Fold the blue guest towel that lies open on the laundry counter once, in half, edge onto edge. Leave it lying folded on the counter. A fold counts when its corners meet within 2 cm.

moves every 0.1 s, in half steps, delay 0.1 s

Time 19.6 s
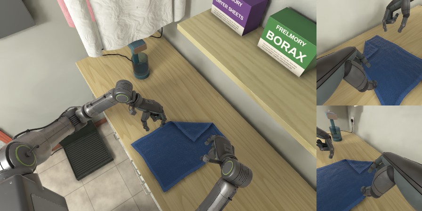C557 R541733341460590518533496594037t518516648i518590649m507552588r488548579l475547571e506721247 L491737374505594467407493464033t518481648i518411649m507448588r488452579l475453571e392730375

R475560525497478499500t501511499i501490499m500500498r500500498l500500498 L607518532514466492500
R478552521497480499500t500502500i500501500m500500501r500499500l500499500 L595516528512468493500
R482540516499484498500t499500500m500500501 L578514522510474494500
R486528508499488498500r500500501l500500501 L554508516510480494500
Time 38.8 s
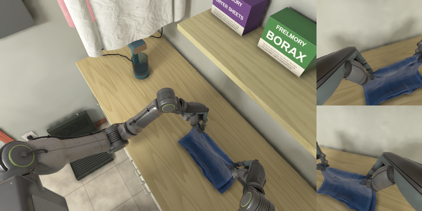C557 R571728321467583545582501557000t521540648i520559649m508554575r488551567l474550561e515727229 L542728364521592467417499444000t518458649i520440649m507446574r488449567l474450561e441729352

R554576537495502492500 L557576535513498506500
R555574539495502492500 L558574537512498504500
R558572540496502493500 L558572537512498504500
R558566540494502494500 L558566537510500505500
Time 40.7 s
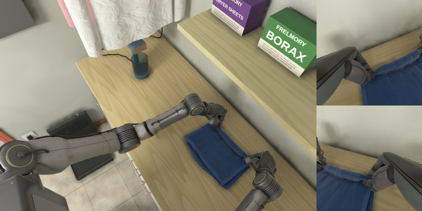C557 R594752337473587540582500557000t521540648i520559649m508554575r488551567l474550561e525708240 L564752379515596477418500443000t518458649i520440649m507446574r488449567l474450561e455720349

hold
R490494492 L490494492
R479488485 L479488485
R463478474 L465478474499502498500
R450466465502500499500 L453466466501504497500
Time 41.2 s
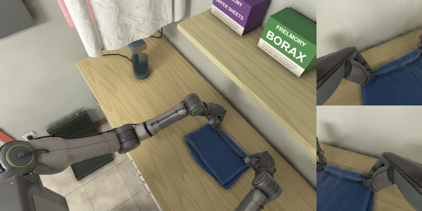C557 R592752336473587540582500557000t521540648i520559649m508554575r488551567l474550561e523712238 L563752378516596477418500443000t518458649i520440649m507446574r488449567l474450561e453723349

R440452457503500498500 L441452459500506496500
R434440451505500497500 L434440454500506496500
R432430451507498496500 L431430453499508494500
R432424451507498496500 L431426453499510491500
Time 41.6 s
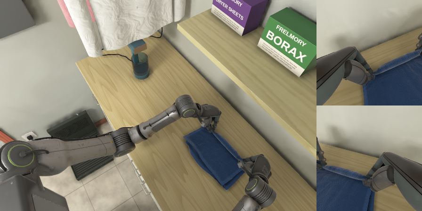C557 R582744329475587542583497556000t521540648i520559649m508554575r488551567l474550561e515724232 L553744372518596477416503445000t518458649i520440649m507446574r488449567l474450561e446729348

R434420454507498496500 L434422454499512491500
R435418453508498497500 L435418456498514489500
R436416455508498497500 L438414456498514489500
R436416455510498496500 L438414456498514489500
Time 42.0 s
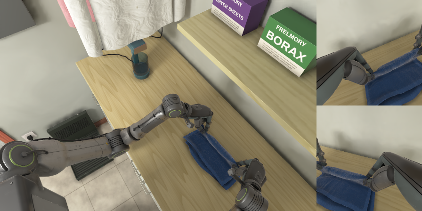C557 R572731322477586546583492556000t521540648i520559649m508554575r488551567l474550561e510731229 L542731364522594476413508451000t519458649i520440649m507446574r488449567l474450561e439732350

R436414455508498495500 L438414456498514489500
R436414455508498495500 L438414456498514489500
R436416455507498496500 L436414457498512489500
R436416455507496496500 L436416457497512492500
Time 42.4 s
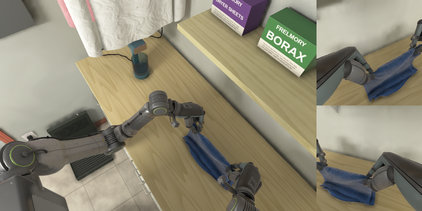C557 R561717315480584550582486555000t521540648i520559649m508554575r488551567l474550561e506734228 L532717358527593474411514457000t519458649i520440649m507446574r488449567l474450561e435732355

R434418454507496496500 L434418454497512492500
R433422452507498496500 L434420454497512492500
R434430454506498499500 L435428453500510493500
R436440455506498499500 L438438456499508494500
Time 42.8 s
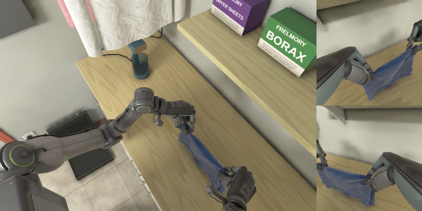C557 R551703307483582554581481555000t521541648i520560649m508554575r488551567l474550561e505734228 L521703350530591472409519462000t519458649i520439649m507446574r488449567l474450561e432728362

R445452461 L445452461498506497500
R453466466 L454464467499506498500
R465476474500498500500 L464476473
R474484481 L476484480
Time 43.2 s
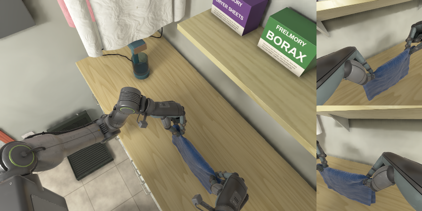C557 R541696301483581556581479555000t521541648i520560649m508554575r488551567l474550561e505734228 L512696344532590471409521465000t519458649i520439649m507446574r488449567l474450561e430726366

R485490488 L485490488
Rt500532487 L493494493
hold
hold
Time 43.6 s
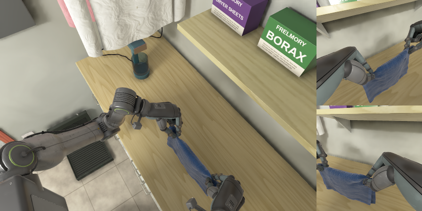C557 R539695300483581555581479555000t521541648i520560649m508554575r488551567l474550561e505734229 L510695343531590470408521466000t519458649i520439649m507446574r488449567l474450561e430725367

hold
R498498497
hold
hold
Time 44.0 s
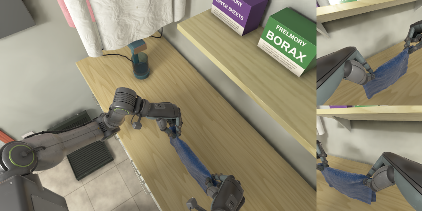C557 R539695300483582555581479556000t521541648i520560649m508554575r488551567l474550561e505734229 L510695343531590470408521466000t519458649i520439649m507446574r488449567l474450561e430725367

hold
hold
hold
hold
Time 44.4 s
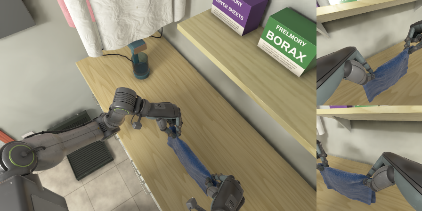C557 R539695300483582555581479556000t521541648i520560649m508554575r488551567l474550561e505734229 L510695343531590470408521466000t519458649i520439649m507446574r488449567l474450561e430725367

hold
hold
hold
hold
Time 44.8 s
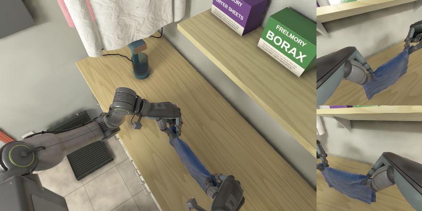C557 R539695300483582555581479556000t521541648i520560649m508554575r488551567l474550561e505734229 L510695343531590470408521466000t519458649i520439649m507446574r488449567l474450561e430725367

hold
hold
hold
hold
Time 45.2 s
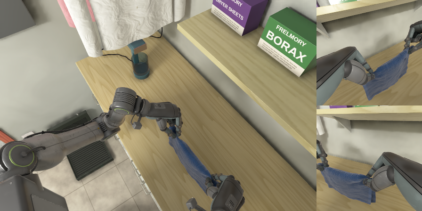C557 R539695300483582555581479556000t521541648i520560649m508554575r488551567l474550561e505734229 L510695343531590470408521466000t519458649i520439649m507446574r488449567l474450561e430725367

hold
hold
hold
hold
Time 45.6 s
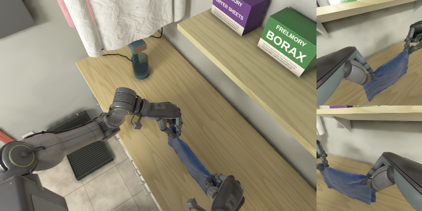C557 R539695300483582555581479556000t521541648i520560649m508554575r488551567l474550561e505734229 L510695343531590470408521466000t519458649i520439649m507446574r488449567l474450561e430725367

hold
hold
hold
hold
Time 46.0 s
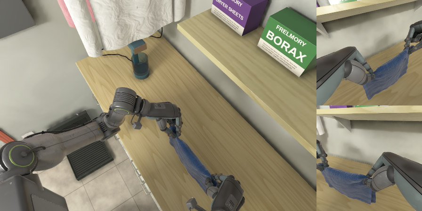C557 R539695300483582555581479556000t521541648i520560649m508554575r488551567l474550561e505734229 L510695343531590470408521466000t519458649i520439649m507446574r488449567l474450561e430725367

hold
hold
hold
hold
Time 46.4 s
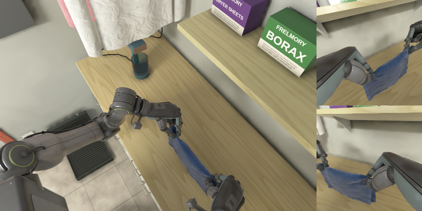C557 R539695300483582555581479556000t521541648i520560649m508554575r488551567l474550561e505734229 L510695343531590470408521466000t519458649i520439649m507446574r488449567l474450561e430725367

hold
R509502504 L507502503
R519508512 L519508512
R538522523 L536520524500498500500
R551534532498500501500 L551534532499496503500
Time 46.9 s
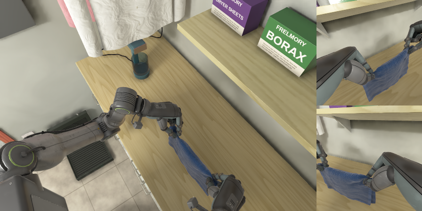C557 R541696301483582555581480556000t521541648i520560649m508554575r488551567l474550561e506734228 L512695344531590470408521466000t519458649i520439649m507446574r488449567l474450561e430726366

R560550540497500502500 L559548539500494504500
R564558543495500503500 L565558540501492506500
R562566544495502503500 L565566540503490508500
R561570542495502503500 L562572539501490509500
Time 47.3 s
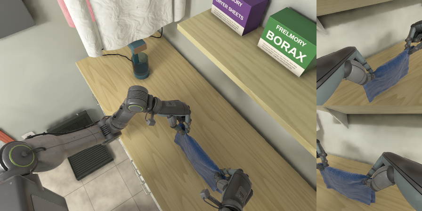C557 R551704308481583553581483557000t521541648i520560649m508554575r488551567l474550561e507734227 L522704351529591471409518463000t519458649i520439649m507446574r488449567l474450561e433729360

R560574540493502504500 L559574539501488509500
R558576540493502504500 L558576540501488509500
R558576540493502504500 L558576537504488510500
R557578538493502504500 L558578537504488510500
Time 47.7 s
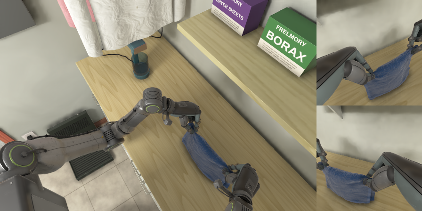C557 R561717315478584549581488557000t521541648i520560649m508554575r488551567l474550561e508733228 L532717358526593472410512458000t519458649i520440649m507446574r488449567l474450561e436731354

R557578538493502504500 L557576535502488511500
R557578538493502504500 L557578535501486509500
R558576540493502504500 L558576537501486509500
R559576539492502503500 L559576539503488508500
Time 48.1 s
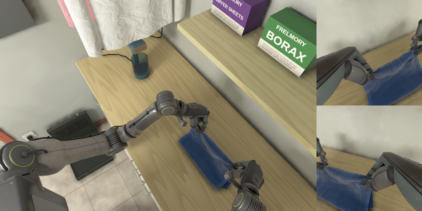C557 R571730322475585546582493557000t521540648i520559649m508554575r488551567l474550561e512729229 L542730364521594474413506452000t519458649i520440649m507446574r488449567l474450561e441731350

R560574540492502503500 L560572540504488510500
R561570542492502503500 L562570539503490508500
R561564542495502503500 L562564539503490508500
R561556542497502502500 L560556540503492505500
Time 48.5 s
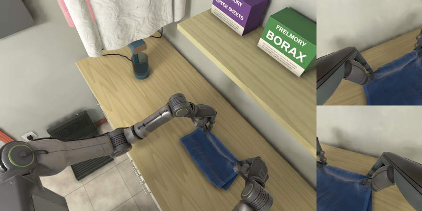C557 R582743329473587541582498557000t521540648i520559649m508554575r488551567l474550561e518721233 L552743371517595476415502447000t518458649i520440649m507446574r488449567l474450561e447728348

R554544537498502501500 L554542537502492503500
R546532533 L546530533
R534520524 L535516523
R523510514 L524510516
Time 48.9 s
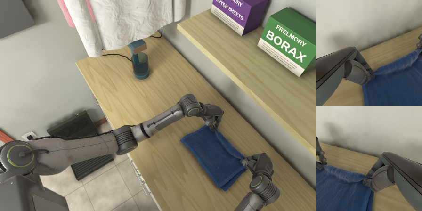C557 R591751335472587540582500557000t521540648i520559649m508554575r488551567l474550561e524710239 L562751377515596476417499444000t518458649i520440649m507446574r488449567l474450561e453722349

R511502507 L514502508
hold
R499496498499500498500
hold
